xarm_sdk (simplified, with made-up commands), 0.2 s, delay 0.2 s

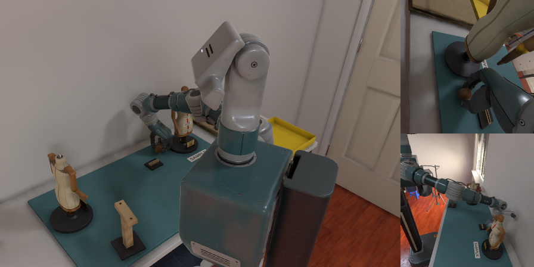R 544 -519 37, 18 10 -98, -86 -46 -20, 23, tips 15 26 125, 24 65 125, 6 65 126, -10 40 63, -21 40 57. Base. Camera -102 528 891, 34 -77 -54, -90 -43 5
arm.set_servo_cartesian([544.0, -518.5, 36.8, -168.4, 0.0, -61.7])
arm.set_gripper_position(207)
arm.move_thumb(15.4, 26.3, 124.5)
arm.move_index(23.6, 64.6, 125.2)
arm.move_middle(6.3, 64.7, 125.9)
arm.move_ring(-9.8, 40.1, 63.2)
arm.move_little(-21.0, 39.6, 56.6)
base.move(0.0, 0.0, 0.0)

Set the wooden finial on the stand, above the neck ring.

arm.set_servo_cartesian([531.0, -488.5, 67.6, -168.4, 0.2, -46.9])
arm.set_gripper_position(74)
arm.move_thumb(15.5, 38.6, 121.3)
arm.move_index(22.7, 59.9, 123.7)
arm.move_middle(6.3, 57.4, 122.7)
arm.move_ring(-9.8, 40.2, 59.7)
arm.move_little(-21.1, 40.6, 53.5)
base.move(-0.2, 0.1, 0.0)
